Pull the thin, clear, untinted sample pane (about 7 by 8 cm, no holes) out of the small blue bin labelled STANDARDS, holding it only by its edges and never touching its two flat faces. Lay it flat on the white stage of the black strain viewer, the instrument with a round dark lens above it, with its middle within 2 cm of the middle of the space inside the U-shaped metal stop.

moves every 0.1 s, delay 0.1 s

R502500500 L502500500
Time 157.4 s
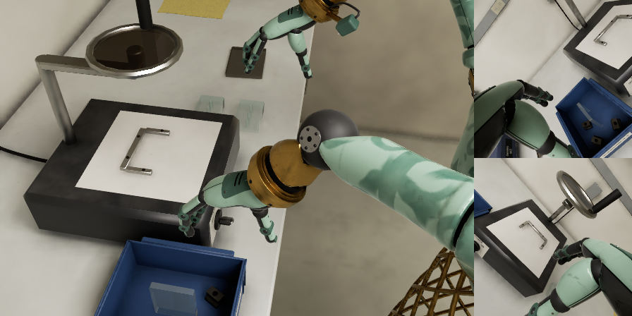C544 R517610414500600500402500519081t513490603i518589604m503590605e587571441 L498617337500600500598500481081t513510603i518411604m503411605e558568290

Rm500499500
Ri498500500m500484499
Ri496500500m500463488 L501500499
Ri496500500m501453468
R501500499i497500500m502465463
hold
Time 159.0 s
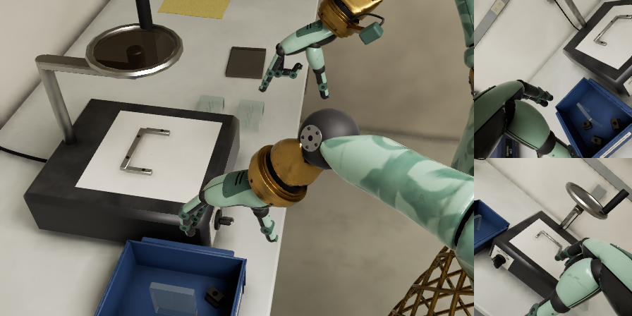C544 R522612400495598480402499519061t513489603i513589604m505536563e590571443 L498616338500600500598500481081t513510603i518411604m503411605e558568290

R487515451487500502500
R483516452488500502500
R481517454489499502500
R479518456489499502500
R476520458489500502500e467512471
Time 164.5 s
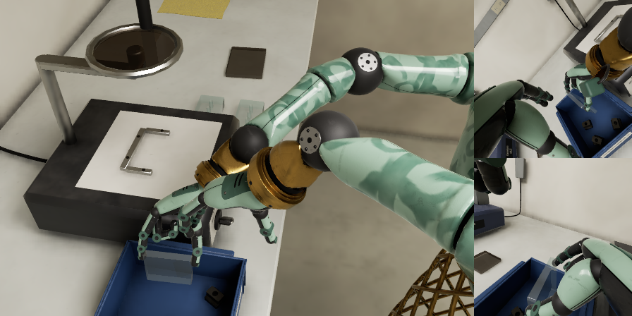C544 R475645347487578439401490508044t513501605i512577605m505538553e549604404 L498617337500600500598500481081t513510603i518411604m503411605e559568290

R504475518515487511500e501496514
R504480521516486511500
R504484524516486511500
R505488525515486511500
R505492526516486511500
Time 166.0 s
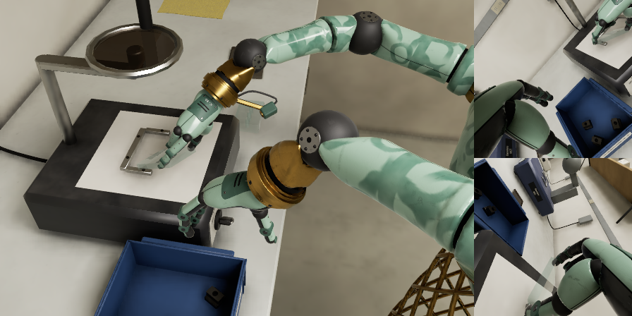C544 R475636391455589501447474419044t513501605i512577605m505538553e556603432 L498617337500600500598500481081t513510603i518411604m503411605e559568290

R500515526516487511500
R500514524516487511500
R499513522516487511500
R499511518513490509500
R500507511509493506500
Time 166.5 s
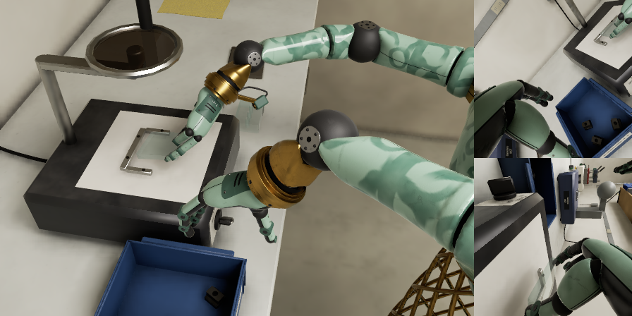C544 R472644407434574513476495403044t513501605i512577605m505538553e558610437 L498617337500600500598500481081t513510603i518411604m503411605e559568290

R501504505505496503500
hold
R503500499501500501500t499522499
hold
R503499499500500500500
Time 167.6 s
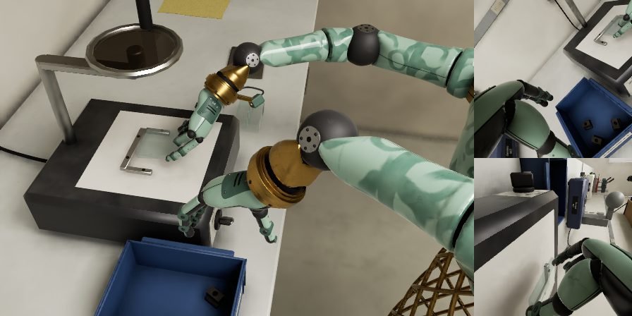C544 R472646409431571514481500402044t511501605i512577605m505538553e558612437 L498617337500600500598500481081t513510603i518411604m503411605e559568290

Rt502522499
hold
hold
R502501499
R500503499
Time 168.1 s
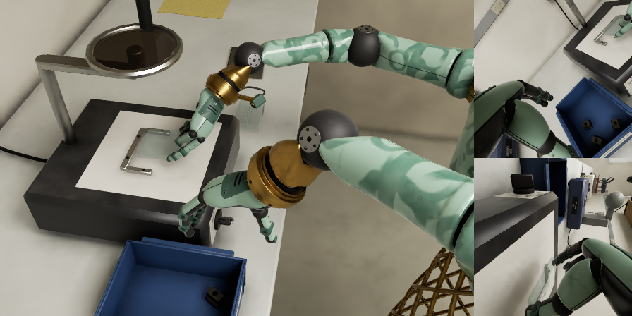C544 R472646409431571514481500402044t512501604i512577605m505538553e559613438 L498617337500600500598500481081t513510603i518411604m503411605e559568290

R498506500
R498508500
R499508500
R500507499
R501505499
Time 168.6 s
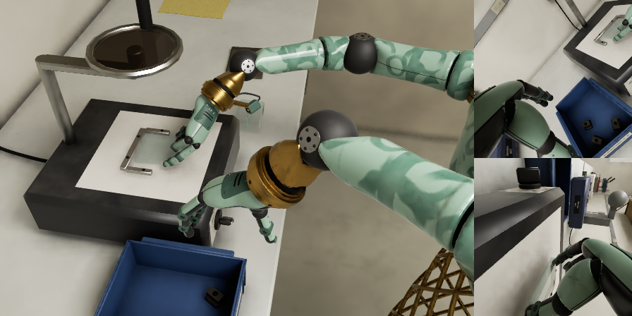C544 R470650409431571514481500402044t512501604i512577605m505538553e557615435 L498617337500600500598500481081t513510603i518411604m503411605e559568290

R502503500
hold
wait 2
Rt500511501i501489501
Rt499500500i500499500
Rt500499500i500501500
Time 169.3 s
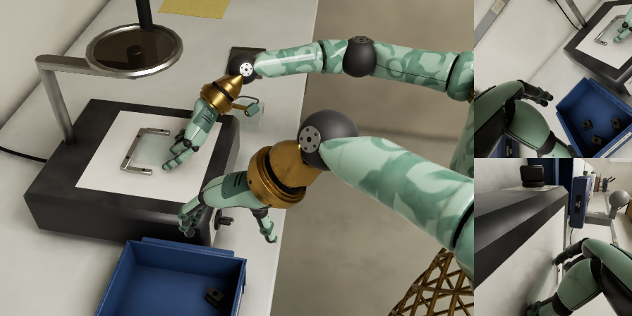C544 R469651409431571514481500402044t512500604i513577605m505538553e557616434 L498617337500600500598500481081t513510603i518411604m503411605e559568290

Rt501498500i500503500
Rt501497500i500504500
Rt500493499i500507499m500499502
Rt500492499i500508499m500500505
Rm500500505
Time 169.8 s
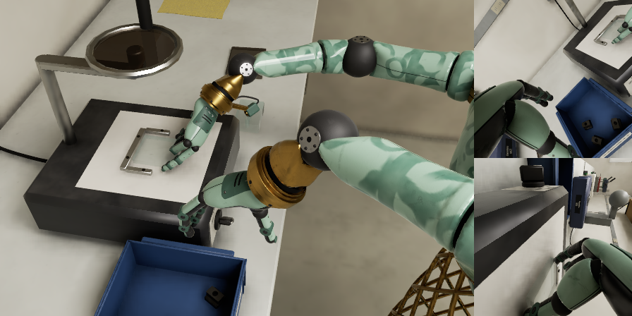C544 R469651409431571514481500402052t513495604i513583605m505537553e557616434 L498617337500600500598500481081t513510603i518411604m503411605e559568290

Rm500500505
Rm500500505
hold
hold
Rm500500501
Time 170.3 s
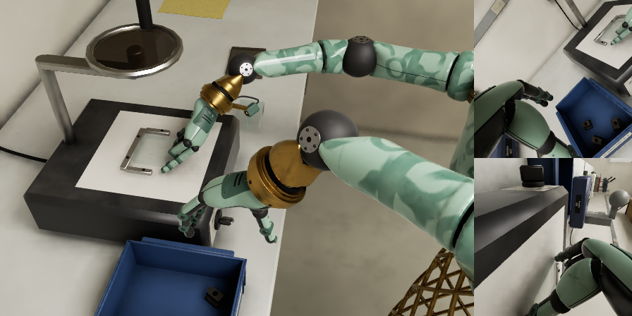C544 R469651409431571514481500402060t513489603i513587604m505537561e557616434 L498617337500600500598500481081t513510603i518411604m503411605e559568290

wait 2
R507493499
R513485498
R524477496
R535472494
R543474493e523483526
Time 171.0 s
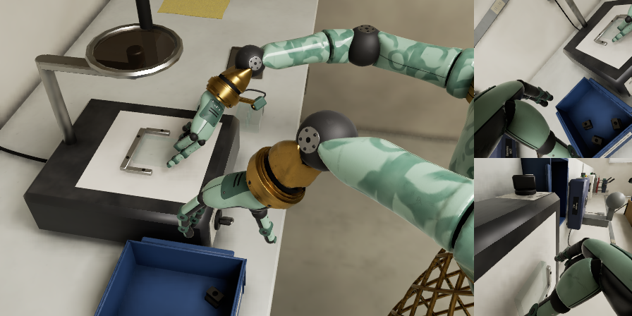C544 R474645408431571514481500402060t513489603i513587604m505537562e560612440 L498617337500600500598500481081t513510603i518411604m503411605e559568290

R544478492
R534485493
R521492495
R510497497
hold
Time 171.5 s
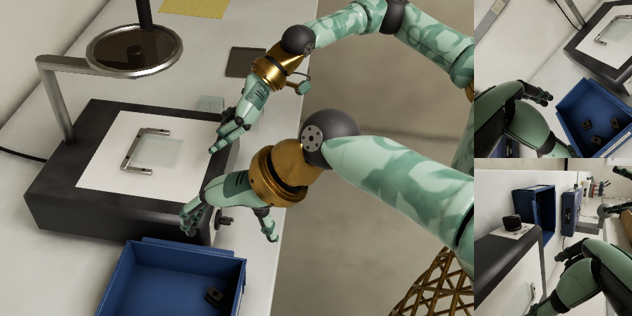C544 R493635405430570514481500402060t513489603i513587604m505537562e572604451 L498616337500600500598500481081t513510603i518411604m503411605e558568290

hold
hold
R499504500t500504501i500496501
R495509501t500512501i500488501
R489516501t500513501i500488500
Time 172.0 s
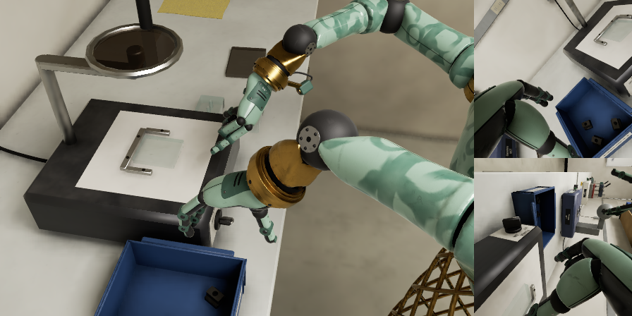C544 R493636405431571514481500402059t513490603i513586605m505537562e572604451 L498617337500600500598500481081t513510603i518411604m503411605e558568290

R484521501t500513500i500492499
R482522502t500511500i500492499
R482520502t500505500i500497500
R482518502t500511500i501489500m500500498
R482515502t499500500i500498500m500499500
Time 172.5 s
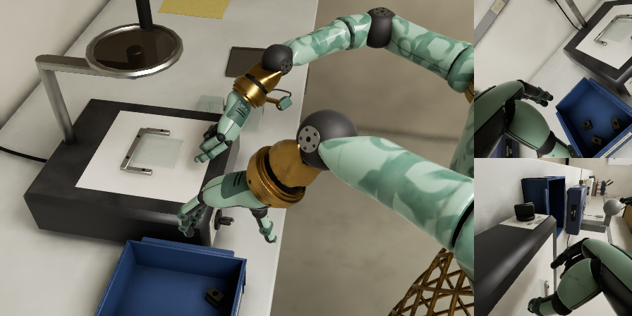C544 R483646406431571514481500402033t513508605i513570605m505537562e566610446 L498617337500600500598500481081t513510603i518411604m503411605e558568290

R486509502t500508499i500491499m500500499
R492504501t500499500i500502500m500500501
R498501501500501500500i500503500m500500501
R501499500
hold
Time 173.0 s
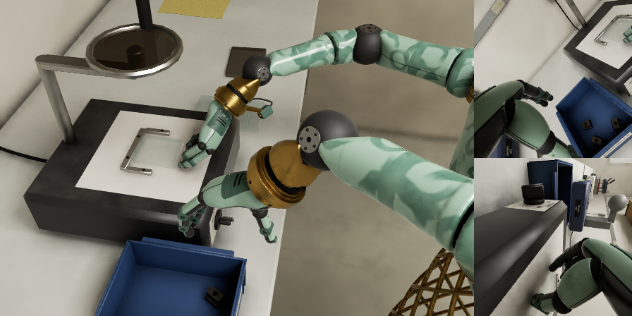C544 R476651407431571514480500402026t513513605i513566605m505537562e561614441 L498617337500600500598500481081t513510603i518411604m503411605e559568290

hold
R501500500500500501500
R500500501499500501500
R499500501
R498501501499500501500
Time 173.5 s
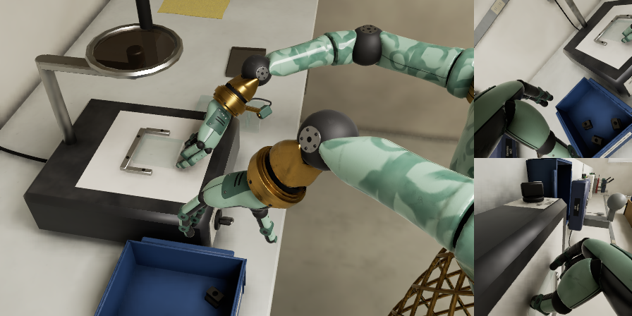C544 R475651408430571513480499402028t513512605i513568605m505536562e561614440 L498617337500600500598500481081t513510603i518411604m503411605e559568290

R498501501
R499500500
hold
R503500500
R508499499
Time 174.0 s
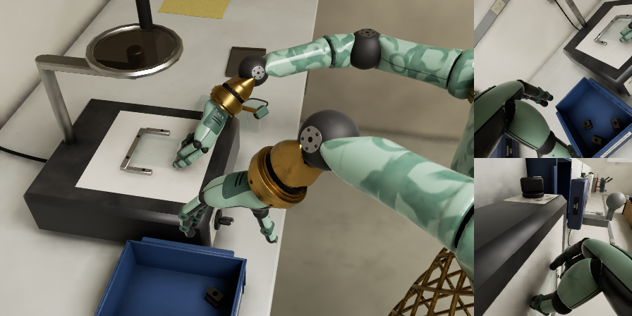C544 R474651408430570513480498402028t513511605i513568605m505536562e560615439 L498617337500600500598500481081t513510603i518411604m503411605e558568290

R516496497
R526487495t501499500e514492517
R535478494
R537473494
R534472493
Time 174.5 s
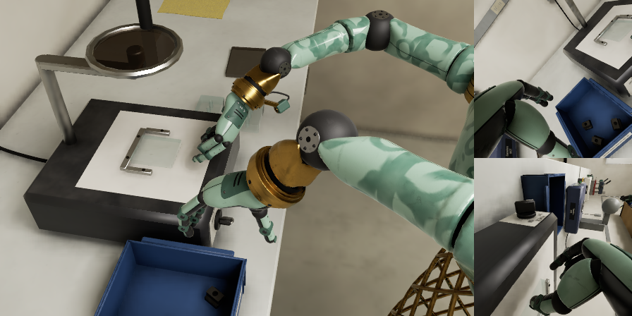C544 R485645406430570513480498402029t513511605i513568605m505536562e567610447 L498617337500600500598500481081t513510603i518411604m503411605e559568290

R525479494
R516487496
R508494498
hold
hold
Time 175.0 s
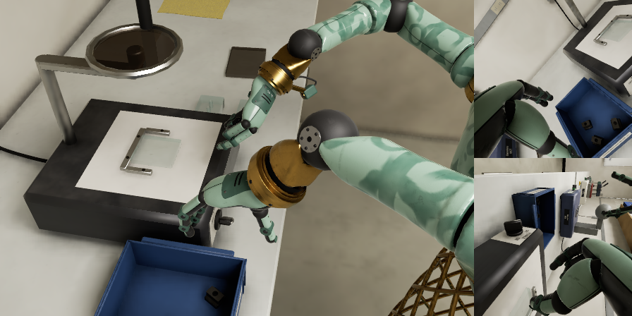C544 R495637404430570513480498402029t513511605i513568605m505536562e574604452 L498617337500600500598500481081t513510603i518411604m503411605e558568290

hold
hold
hold
hold
hold
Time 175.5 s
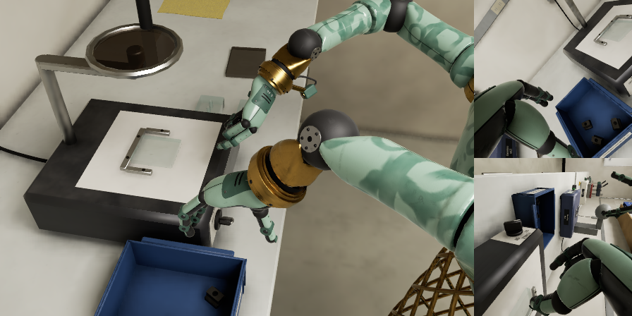C544 R495637404430570513480498402029t513511605i513568605m505536562e574604452 L498617337500600500598500481081t513510603i518411604m503411605e558568290

hold
hold
hold
hold
hold
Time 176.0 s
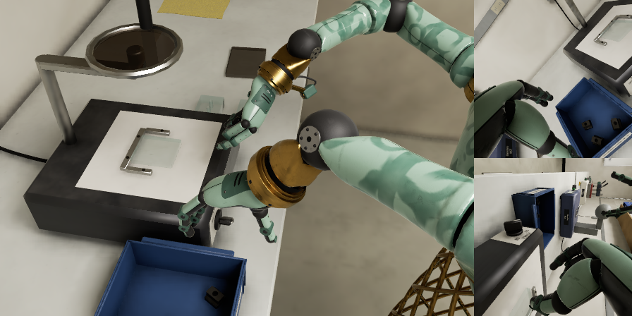C544 R495637404430570513480498402029t513511605i513568605m505536562e574604452 L498617337500600500598500481081t513510603i518411604m503411605e558568290

done
